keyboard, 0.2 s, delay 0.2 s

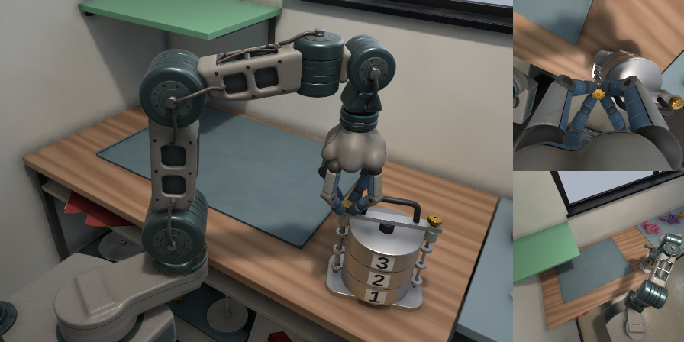R 174 478 629, 2 100 0, 64 -1 -77, 16, tips 0 -18 156, 18 0 157, 0 17 156, -18 0 157. Base. Camera 667, 1 55 84, 100 -2 0

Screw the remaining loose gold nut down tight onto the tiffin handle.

> e8 x15
